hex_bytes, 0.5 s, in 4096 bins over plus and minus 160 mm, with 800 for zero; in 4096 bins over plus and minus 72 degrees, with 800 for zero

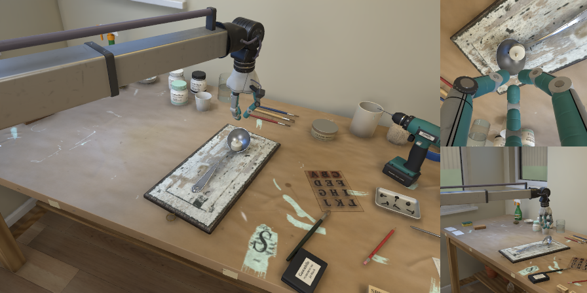R 98 477 814, 5 100 4, -100 5 5, 14, tips 0 -15 147, 13 8 147, -13 7 147. Camera 1439, 4 60 80, 100 -7 0

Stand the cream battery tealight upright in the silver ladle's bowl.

9138F47E27B78527FFC8C8007838008668337F9797844801
